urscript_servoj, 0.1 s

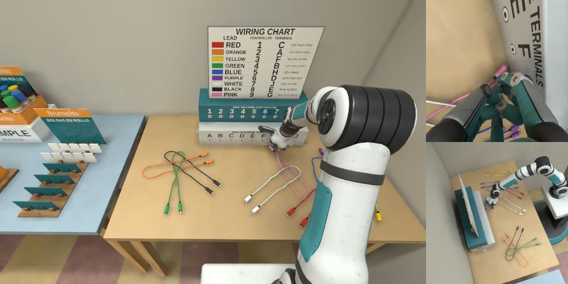R joints 12 29 103 7 30 55, 662 -110 885, 32 0 -95, 29 -95 10, 11, tips 0 23 109, 13 -5 146, 8 12 147, 2 -2 127, 21 10 84. Torso joints 608. Base. Head 0 45. Camera 22 186 1557, 71 0 -71, 0 -100 0
servoj([0.2068, 0.5077, 1.7955, 0.1244, 0.5198, 0.9554])
rq_move(237)
set_thumb([0.000, 0.023, 0.109])
set_index([0.013, -0.005, 0.146])
set_middle([0.008, 0.012, 0.147])
set_ring([0.002, -0.002, 0.127])
set_little([0.021, 0.010, 0.084])
set_torso([0.608])
set_base([0.000, 0.000, 0.0000])
set_head([0.0011, 0.7847])

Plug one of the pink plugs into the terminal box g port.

servoj([0.2061, 0.5110, 1.7903, 0.1269, 0.5155, 0.9546])
rq_move(216)
set_thumb([0.000, 0.028, 0.100])
set_index([0.019, -0.006, 0.147])
set_middle([0.012, 0.018, 0.147])
set_ring([0.007, -0.009, 0.117])
set_little([0.020, 0.007, 0.093])
set_base([0.000, 0.000, -0.0001])
